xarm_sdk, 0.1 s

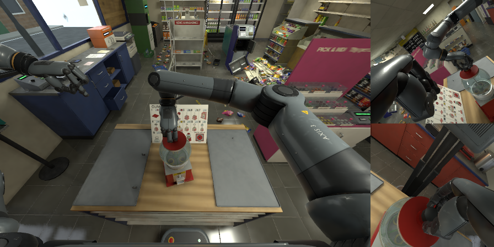R 475 51 378, 7 -1 -100, -100 0 -7, 26, tips 17 26 123, 25 68 125, 6 68 124, -13 40 66. L 520 362 564, 9 -40 -91, -19 89 -41, 0, tips 24 -44 81, 23 -47 124, 6 -44 75, -13 -41 67. Base. Head 0 46. Camera 131 1 806, 70 0 -72, 0 -100 0
right.set_servo_cartesian([475.3, 50.8, 378.4, -176.2, -0.8, -90.3])
right.set_gripper_position(227)
right.move_thumb(16.7, 25.6, 123.5)
right.move_index(25.4, 67.9, 124.6)
right.move_middle(5.6, 67.6, 124.3)
right.move_ring(-13.1, 40.4, 65.8)
left.set_servo_cartesian([519.9, 362.1, 563.8, -155.9, 0.1, -168.2])
left.set_gripper_position(0)
left.move_thumb(23.9, -43.6, 80.6)
left.move_index(23.5, -47.3, 123.8)
left.move_middle(5.6, -43.7, 75.2)
left.move_ring(-13.1, -40.5, 66.5)
base.move(0.0, 0.0, 0.0)
head.move(0.0, 45.9)

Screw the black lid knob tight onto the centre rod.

right.set_servo_cartesian([475.6, 50.9, 378.8, -176.2, -0.8, -90.4])
right.set_gripper_position(86)
right.move_thumb(20.6, 59.6, 110.0)
right.move_index(23.5, 49.6, 119.0)
right.move_middle(5.6, 51.6, 117.3)
right.move_ring(-13.1, 40.4, 62.8)
left.set_servo_cartesian([520.1, 361.9, 563.9, -155.9, 0.1, -168.2])
left.move_thumb(24.0, -44.5, 79.9)
left.move_index(23.5, -47.2, 123.8)
left.move_middle(5.6, -43.7, 75.1)
left.move_ring(-13.0, -40.3, 67.3)
